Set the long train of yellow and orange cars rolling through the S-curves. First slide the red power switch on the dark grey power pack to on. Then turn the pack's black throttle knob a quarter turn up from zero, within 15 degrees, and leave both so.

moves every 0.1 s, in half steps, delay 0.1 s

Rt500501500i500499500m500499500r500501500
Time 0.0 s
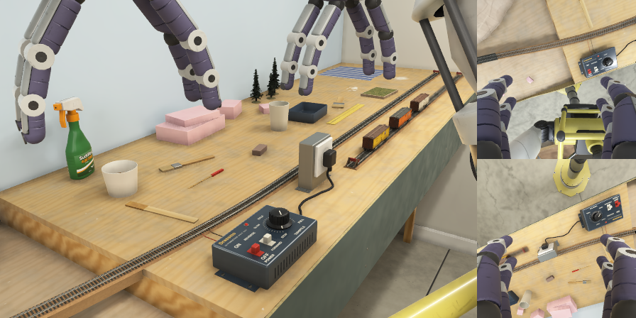C523 R553550480500600500415500448202t529383735i529616735m471616735r471384735e652503429 L461539392500600500585500552202t529617735i529383735m471383735r471617735e442501285

R496502495501496502500t500512500i500488500m500488500r500512500
R490506489501492502500e510506511
R482512479501484504500t500510499i500489499m500489499r500511499e517514524
R472520470503476508500t500506499i500490499m500490499r500510499e525522534
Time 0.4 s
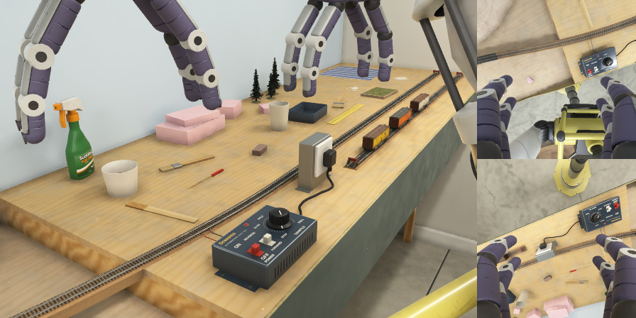C523 R551550478499600501417499444184t529395735i529605735m471605735r471395735e653504429 L461539392500600500585500552202t529617735i529383735m471383735r471617735e442501285

R467526461501472510500t500505500i500489500m500489500r500511500e526532544
R463530456502468512500t500506500i500488500m500488500r500512500e524540555
R460530453500466513500t500508500i500488500m500488500r500512500e523538551
R460530453500466513500t500508500i500488500m500488500r500512500
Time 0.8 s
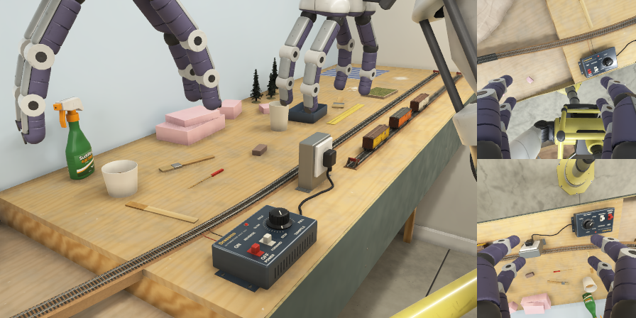C523 R543556469492600503432497427163t529402734i529591735m471591735r471409735e657510438 L461539392500600500585500552202t529617735i529383735m471383735r471617735e442501285

R460530453500464513500t500508500i500488500m500488500r500512500
R461532450500464513500t500508500i500488500m500488500r500512500e514518522
R461536450498464513500t500509500i500488500m500488500r500512500e512518521
R461534450500466513500t500510500i500488500m500488500r500512500e510520522
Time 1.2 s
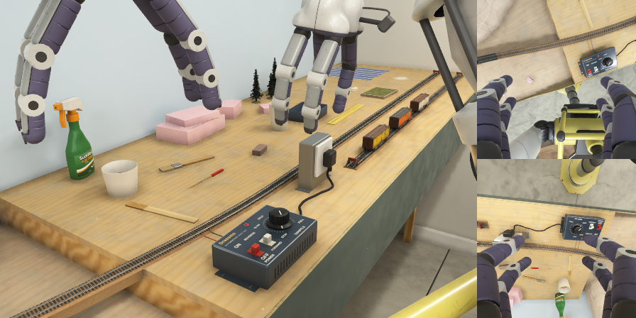C523 R534563459484599502454494412137t529413734i529576734m471576734r471424734e660514444 L461539392500600500585500552202t529617735i529383735m471383735r471617735e442501285

R461534450500466513500t500510500i500488500m500488500r500512500e507522525
R462534452500466513500t500510500i500488500m500488500r500512500e505522526
R464536451500466513500t500510500i500488500m500488500r500512500e503524527
R463538449498464513500t500510500i500488500m500488500r500512500e502526529
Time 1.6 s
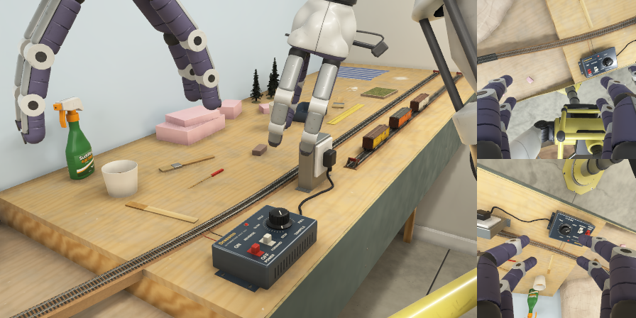C523 R525570448476597499479494402110t529426734i529562734m471562734r471438734e660517448 L461539392500600500585500552202t529617735i529383735m471383735r471617735e442501285

R463536449498464513500t500512500i500488500m500488500r500512500e499526528
R464538451500466513500t500512500i500488500m500488500r500512500
R465540449500466513500t500512500i500488500m500488500r500512500
R467540448501464515500t500512500i500490500m500490500r500510500e492532532
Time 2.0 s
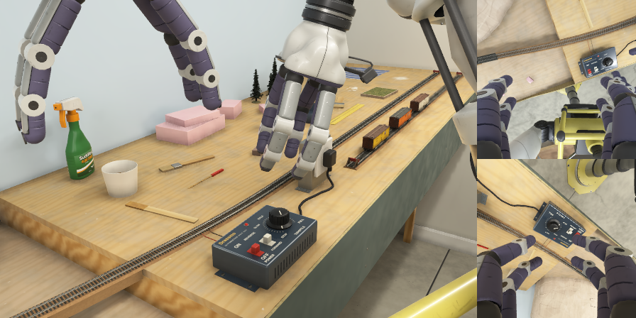C523 R517578437469595494505495400081t529441734i529547735m471547735r471453735e658522453 L461539392500600500585500552202t529617735i529383735m471383735r471617735e442501285

R467540450501464515500t500512500i500495500m500495500r500505500e492530531
R470542451500466513500t500512500i500497500m500497500r500503500e487532530
R471546453500468511500t500501500i500499500m500499500r500501500e483534529
R472546457499474509500t500504499i500489498m500489498r500511498e483530525
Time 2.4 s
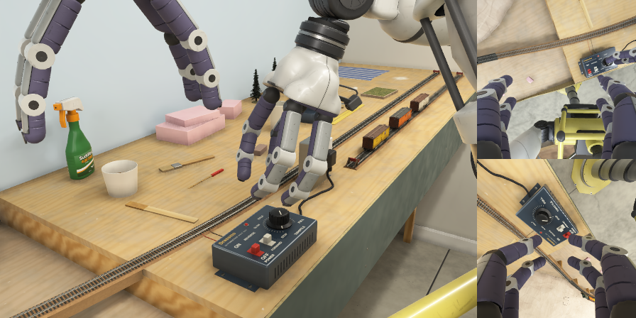C523 R510587426464592487531499405058t529456734i529540734m471540734r471460734e655528459 L461539392500600500585500552202t529617735i529383735m471383735r471617735e442501285

R478544463498482507500t500505500i500499500m500499500r500501500e483522519
R486536473t500504500
R492524484t500504501
hold
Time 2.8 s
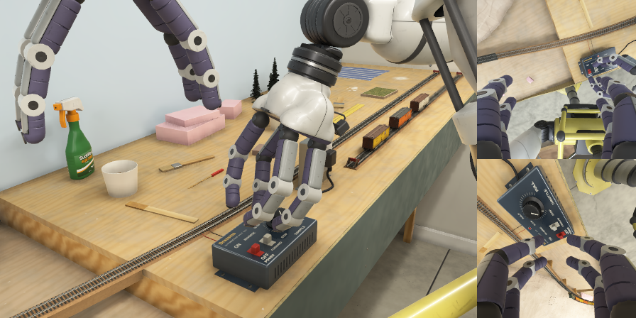C523 R506595418462591483541500409052t529459734i529537734m471537734r471463734e651532462 L461539392500600500585500552202t529617735i529383735m471383735r471617735e442501285

hold
hold
R498502501
R491512499
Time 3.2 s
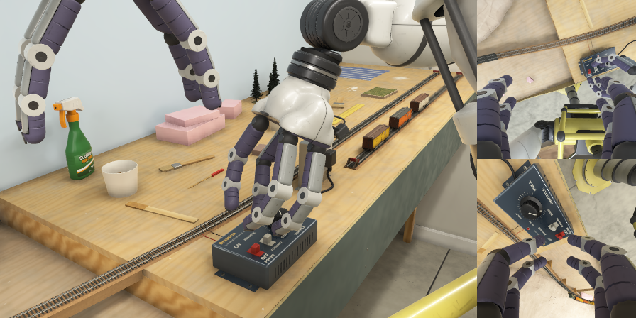C523 R505596418462591483541500409051t529462735i529538734m471538734r471462734e651532463 L461539392500600500585500552202t529617735i529383735m471383735r471617735e442501285

R486524496
R483534495e485504501
R484534497e485502501
R485528499
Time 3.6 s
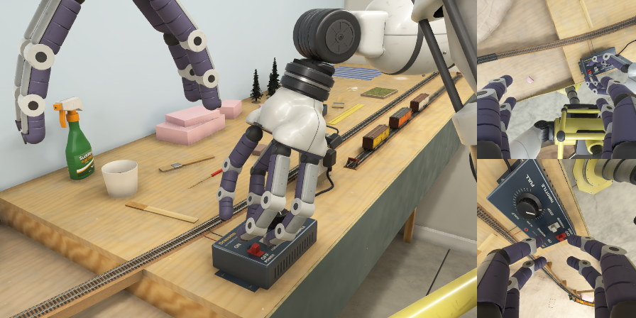C523 R502601417462591482541500409051t529462735i529538734m471538734r471462734e648533463 L461539392500600500585500552202t529617735i529383735m471383735r471617735e442501285

R486522503
R487514507
R486504507
R486500509
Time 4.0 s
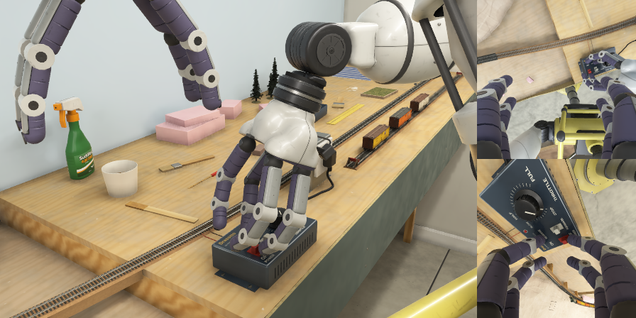C523 R499605418462591482541500409051t529462735i529538734m471538734r471462734e645535464 L461539392500600500585500552202t529617735i529383735m471383735r471617735e442501285

R486500509
R486500509
R484502510e492498496
R484500510i500498500
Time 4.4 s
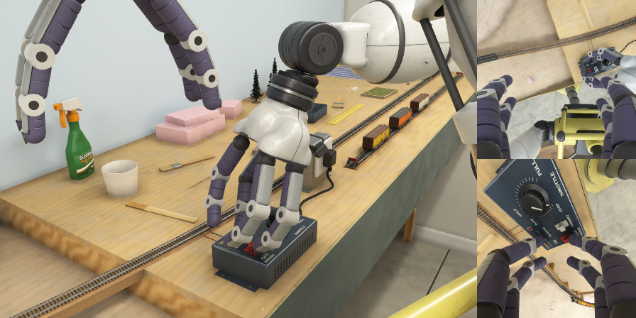C523 R497605420462591482541499409053t529462735i529540735m471538734r471462734e643536465 L461539392500600500585500552202t529617735i529383735m471383735r471617735e442501285

R488500508
R494502506
hold
hold
